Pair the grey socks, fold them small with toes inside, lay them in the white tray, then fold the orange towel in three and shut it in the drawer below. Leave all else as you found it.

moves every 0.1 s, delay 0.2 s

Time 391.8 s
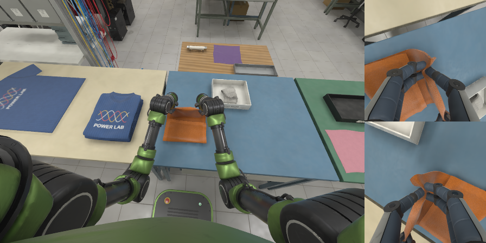C559 R528670372504593537540532414000t500491645i512506646m488506646e552652252 L486671375503593537549466581000t500507645i512494645m488495646e449653259

R497528451514496497500 L496527452515504501500
R497533460510495497500 L497532462511504502500
R498534471506495497500 L498533472506504502500
R498533479502496498500 L498532480503504502500
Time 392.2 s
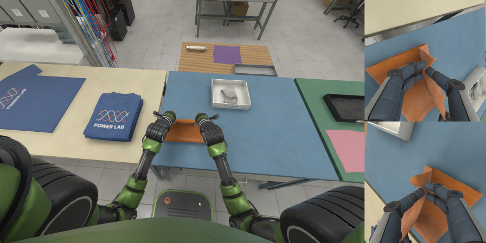C559 R527676354505584554545547424000t500491645i512506646m488505646e560652228 L484677358504584555552451570000t500507645i512494645m488495646e439652235

R499526486501497498500 L499525486501504502500
R499519491 L500518491
R500509495500499499500 L500509495
Rm500477488
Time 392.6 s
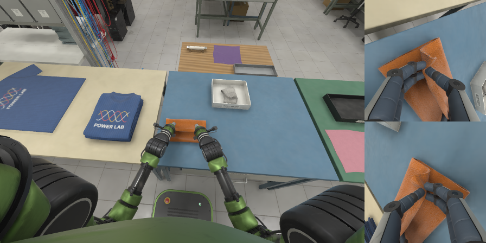C559 R526687347505582557550548428000t500491645i512506646m488505646e562651221 L483687351505581558556450566000t500507645i512494645m488495646e436650228

L500500499
R500500499
hold
Ri500478488m500478488 Lt500471481m500522488
